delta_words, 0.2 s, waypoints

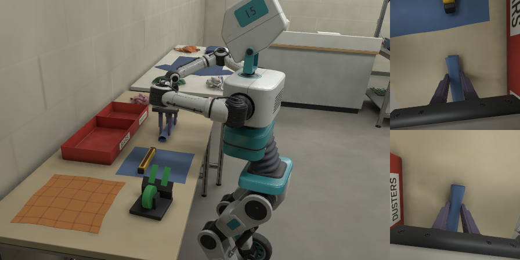R -96 741 1701, 0 100 0, 99 0 -17, 32. L -119 742 1564, 0 100 0, -99 0 17, 32. Base. Camera 770, 2 42 91, 100 -5 0

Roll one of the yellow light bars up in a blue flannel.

R down 1 tipaway 0 close 3 L down 1 tipaway 0 close 3 B500500500
